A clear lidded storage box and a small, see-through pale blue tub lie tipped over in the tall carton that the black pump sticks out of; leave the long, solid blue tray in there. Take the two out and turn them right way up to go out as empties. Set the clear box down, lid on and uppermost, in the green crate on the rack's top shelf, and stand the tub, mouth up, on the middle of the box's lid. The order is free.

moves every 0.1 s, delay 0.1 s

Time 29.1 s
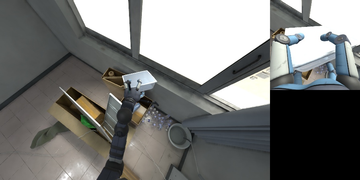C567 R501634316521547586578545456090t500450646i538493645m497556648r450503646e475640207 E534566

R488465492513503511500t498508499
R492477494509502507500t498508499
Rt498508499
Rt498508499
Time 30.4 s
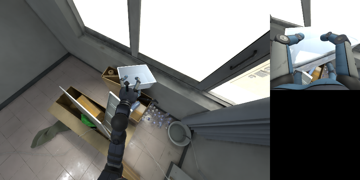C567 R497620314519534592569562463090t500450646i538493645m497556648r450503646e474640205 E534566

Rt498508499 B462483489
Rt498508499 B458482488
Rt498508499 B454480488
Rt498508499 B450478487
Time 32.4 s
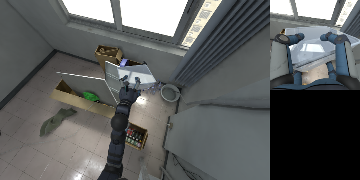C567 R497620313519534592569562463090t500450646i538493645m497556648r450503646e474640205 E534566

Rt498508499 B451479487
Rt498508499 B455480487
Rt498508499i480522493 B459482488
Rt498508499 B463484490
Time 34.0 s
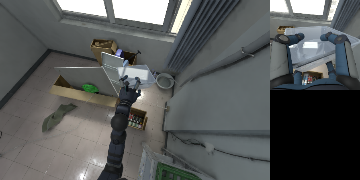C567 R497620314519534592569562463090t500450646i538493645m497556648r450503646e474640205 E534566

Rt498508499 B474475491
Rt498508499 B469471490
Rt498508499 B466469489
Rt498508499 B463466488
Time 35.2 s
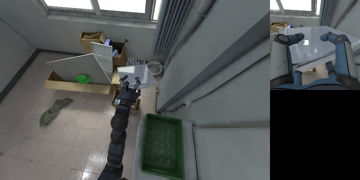C567 R497620314519534592569562463090t500450646i538493645m497556648r450503646e474640205 E534566

Rt498508499 B447452482
Rt498508499 B447452482
Rt498508499 B448452483
Rt498508499 B449452483
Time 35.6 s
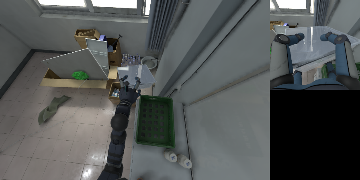C567 R497620314519534592569562463090t500450646i538493645m497556648r450503646e474640205 E534566

Rt498508499 B451454483
Rt498508499 B452455484
Rt498508499 B454457485
Rt498508499 B456459486
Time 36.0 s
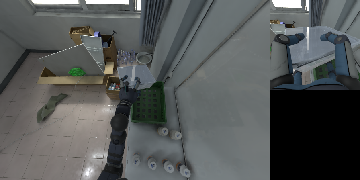C567 R497620314519534592569562463090t500450646i538493645m497556648r450503646e474640205 E534566

Rt498508499 B459462486
Rt498508499 B462465487
Rt498508499 B466468488
Rt498508499 B469471490
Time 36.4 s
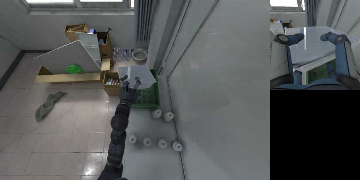C567 R497620313519534592569562463090t500450646i538493645m497556648r450503646e474640205 E534566

Rt498508499 B473474491
Rt498508499 B477478492
Rt498508499 B481482494
Rt498508499 B485486495
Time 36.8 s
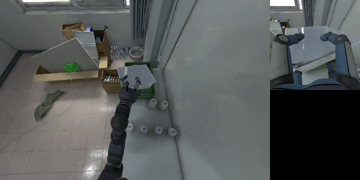C567 R497620313519534592569562463090t500450646i538493645m497556648r450503646e474640205 E534566

Rt498508499 B489490496
Rt498508499 B494494498
Rt498508499
Rt498508499
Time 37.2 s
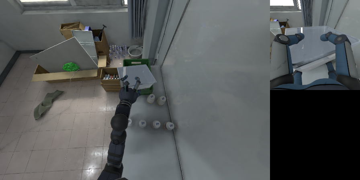C567 R497620313519534592569562463090t500450646i538493645m497556648r450503646e474640205 E534566

Rt498508499
Rt498508499
Rt498508499
Rt498508499
Rt498508499
Rt498508499
Rt498508499
Rt498508499
R500500503t498508499
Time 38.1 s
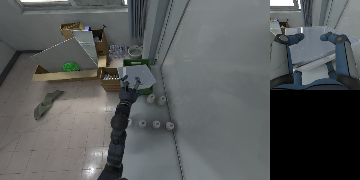C567 R497620314519534592569562463090t500450646i538493645m497556648r450503646e474640205 E534566

R501503513499502498500t498508499
R501506521498503497500t498508499
R500509523497504496500t498508499
R502509523497504496500t498508499
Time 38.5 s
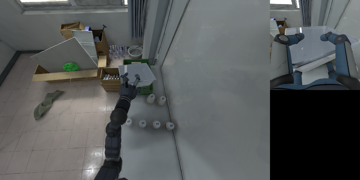C567 R497621320523535591569560459090t500450646i538493645m497556648r450503646e473639210 E534566

R500512533495505495500t498508499
R501515544494507493500t498508499
R500518547494507493500t498508499
R501521542494506494500t498508499
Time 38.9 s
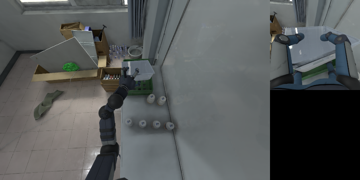C567 R498627336533540586570550449090t500450646i538493645m497556648r450503646e469634226 E534566

R500524536495505496500t498508499
R499526529496503497500t498508499
R498528520496501498500t498508499
R498529514t498508499
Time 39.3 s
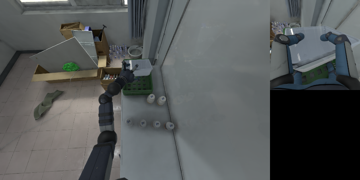C567 R498639350541544580569542441090t500450646i538493645m497556648r450503646e466627239 E534566

R499528508499500500500t498508499
R499526504t498508499
R499523502500499501500t498508499
R500520501499499501500t498508499
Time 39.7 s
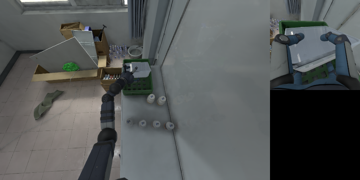C567 R498649354542545579569540440090t500450646i538493645m497556648r450503646e467626241 E534566

R500517501t498508499
R500513502t498508499
R500508500499500500500t498508499
Rt498508499
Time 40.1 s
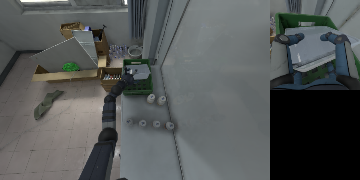C567 R498658354541547578569540440090t500450646i538493645m497556648r450503646e467626240 E534566

Rt498508499
Rt498508499
R500501500t499507499i481515494m513483497r524490494
Rt499503500i492505499m503493500r509494499
Rt500499500i500501500m500501500r500499500
R500502500500500499500i501501500r499499500
R500502500501500499500t500499500
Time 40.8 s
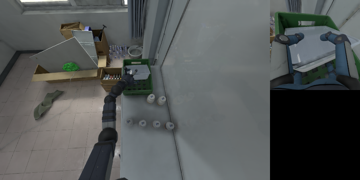C567 R498658354541547578569540440091t500449647i538492645m495556648r449504647e467626240 E534566

R501501499500499501500t500499500i502501500m502501500r500499500
R502501499498499502500t500497500i503501500m502502500r499499500
R503500501497498504500t500494500i509503501m503507500r495498500
R504500502497498506500t500490500i518504501m505512499r490497500
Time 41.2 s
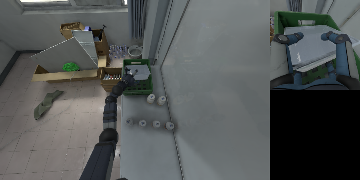C567 R498659354540548579569541440095t500447646i540492645m495558648r447504647e468627240 E534566

R505499501496498506500t500488500i521506501m504513499r486496500
R504499501496497506500t500489500i520505501m502512499r483496499
R505500501496497507500t500490500i516504500m502514499r488498499
R505500501496497507500t500491500i514502500m500511499r488500499
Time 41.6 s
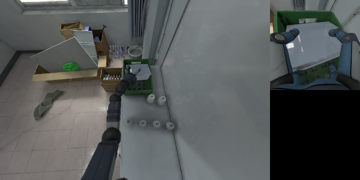C567 R500659354531556577567545440125t500433647i563499647m500573647r430499646e472626241 E534566

R505499502496497506500t500489500i512501500m500510500r488500499
R505500501495497506500i512500500m500506500r486500499
R504502500495496506500t500491500i510500500r487500499
R504505498495496506500
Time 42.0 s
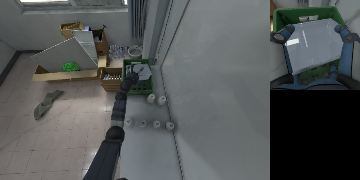C567 R502659355522564574565547440149t500421647i579500647m500586646r413499645e476625242 E534566

R504508497494495505500r498501501
R503509497493494504500r503501502
R503509496494495503500r506501503
R503508495495496503500r507501503
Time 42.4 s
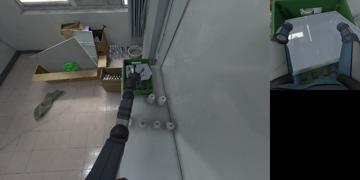C567 R503663353512571569566546441150t500416647i584500647m500586647r407500644e481623244 E534566

R501506493496496503500r508501502
R501503492496497502500m500499500r507500501
R500503491496497502500m500498500r504500500
R501502491497498502500m500498500r501500500
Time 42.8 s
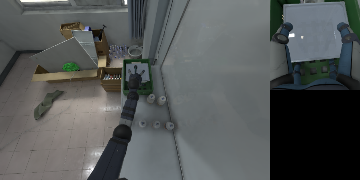C567 R503665350507575565568544441150t500416647i584500647m500586647r416500647e485622244 E534566

R501501491498498502500
R500499491498498501500
R500493490
R500487490499499501500
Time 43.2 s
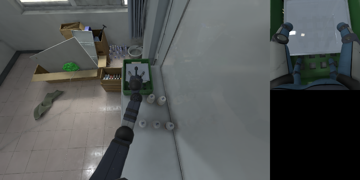C567 R503665346503578563569544442150t500416647i584500647m500584647r417500647e487623242 E534566

R501481491500500501500
R501475492502500500500
R500471491505502500500
R501466491508504500500
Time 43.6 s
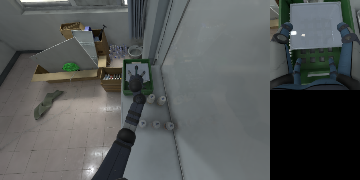C567 R504655341504577564568545442150t500416647i584500647m500584647r417500647e489624240 E534566

R499463491511505499500
R498460490514505498500
R492464484516504498500
R488468477517503497500
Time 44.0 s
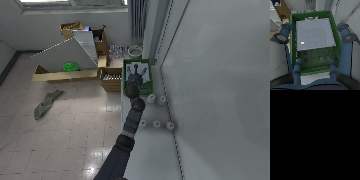C567 R503638337510563577565554447150t500416647i584500647m500584647r417500647e488628235 E534566

R486472469516502496500
R489473464515501495500
R493474460514502495500
R496475459512503496500
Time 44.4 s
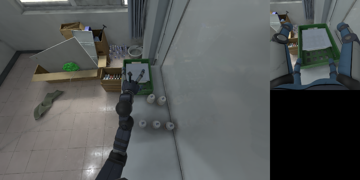C567 R497625323516543589567561458150t500416647i584500647m500584647r417500647e479637217 E534566

R499484471508502497500
R502494489
hold
hold
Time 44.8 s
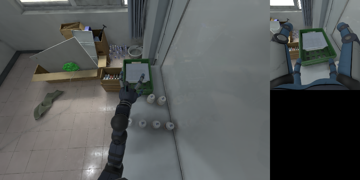C567 R497619313519534592569562463150t500416647i584500647m500584647r417500647e474640205 E534566

hold
B502502500
B505505501
B509509502
B513513503
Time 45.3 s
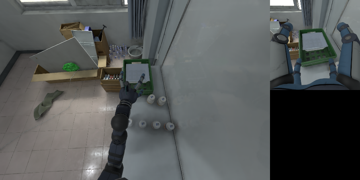C567 R497620313519534592569562463150t500416647i584500647m500584647r417500647e474640205 E534566

B517517504
B521521505
B525525506
B529529507
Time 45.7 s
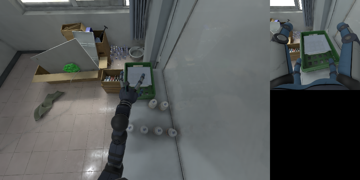C567 R497620313519534592569562463150t500416647i584500647m500584647r417500647e474640205 E534566

B532532507
B535535508
B538538509
B540540509
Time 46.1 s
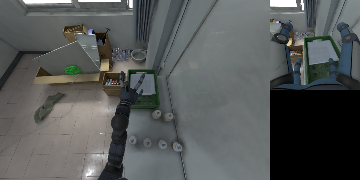C567 R497620313519534592569562463150t500416647i584500647m500584647r417500647e474640205 E534566

B542543510
B545545510
B547547511
B548548511
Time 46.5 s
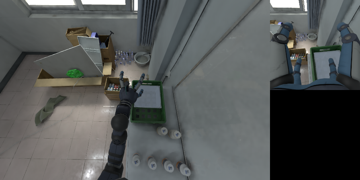C567 R497620313519534592569562463150t500416647i584500647m500584647r417500647e474640208 E534566

B549549511
B550550511
B550551512
B550552512
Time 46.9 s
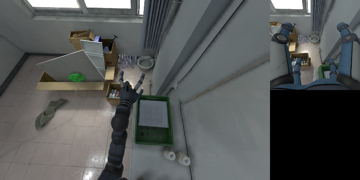C567 R497620313519534592569562463150t500416647i584500647m500584647r417500647e474640205 E534566

B551552512
B551551512
B549549511
B548548511
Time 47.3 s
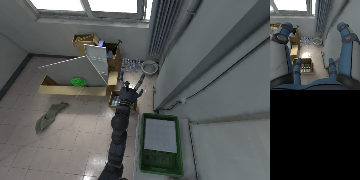C567 R497619313519534592569562463150t500416647i584500647m500584647r417500647e474640205 E534566

B547547511
B545546510
B543543510
B540541510
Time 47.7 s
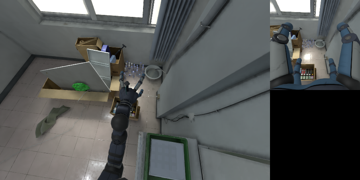C567 R497620313519534592569562463150t500416647i584500647m500584647r417500647e474640205 E534566

B538538509
B535535508
B532532507
B529529506
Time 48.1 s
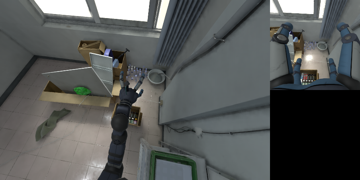C567 R497619314519534592569562463150t500416647i584500647m500584647r417500647e474640205 E534566

B525525506
B521521505
B518518504
B514514503
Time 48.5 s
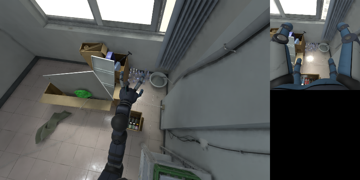C567 R497620313519534592569562463150t500416647i584500647m500584647r417500647e474640205 E534566

B510510502
B506505501
hold
B503502501
